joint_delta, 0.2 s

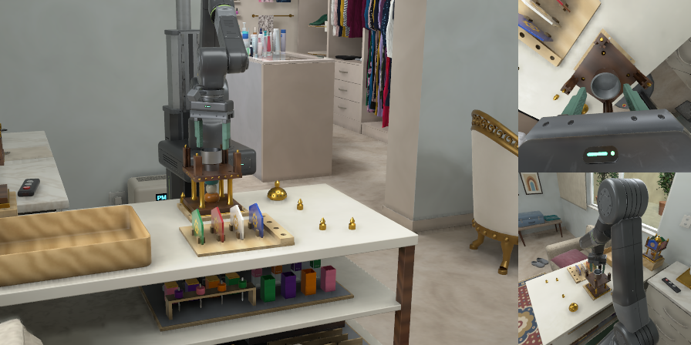R joints 12 30 96 0 54 37, 469 -157 192, 0 0 -100, -76 -65 0, 69. Torso joints 489. Base. Camera 2105 -822 564, -87 43 -25, 44 90 0

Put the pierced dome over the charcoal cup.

R447456509500536499463 B500500500
